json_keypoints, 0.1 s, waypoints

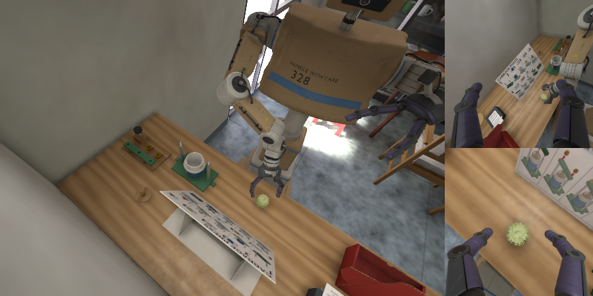R 413 3 86, 45 24 -86, 47 -88 0, 92, tips 0 -55 146, 0 54 147. L 406 130 559, 54 -61 -58, -83 -49 -26, 126, tips 0 75 146, 0 -74 147. Base. Camera 852 -72 902, -56 -19 -81, -43 90 9
{"right": {"points": [358.7, -25.1, 189.7, 386.5, 52.8, 86.3, 439.2, -46.3, 86.7], "thumb": [0.0, -54.6, 146.0], "index": [0.0, 54.2, 146.6]}, "left": {"points": [341.9, 203.8, 628.8, 345.5, 94.8, 540.3, 467.4, 166.0, 578.0], "thumb": [0.0, 74.6, 146.0], "index": [0.0, -74.1, 146.5]}, "base": [0.0, 0.0, 0.000]}

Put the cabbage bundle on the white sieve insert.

{"right": {"points": [358.6, -25.7, 176.0, 389.7, 45.3, 72.5, 434.9, -39.7, 72.5], "thumb": [0.0, -48.1, 146.0], "index": [0.0, 46.7, 146.6]}, "left": {"points": [341.9, 203.7, 628.8, 345.7, 94.8, 540.2, 467.4, 166.1, 578.1]}, "base": [-0.4, 0.5, 0.000]}
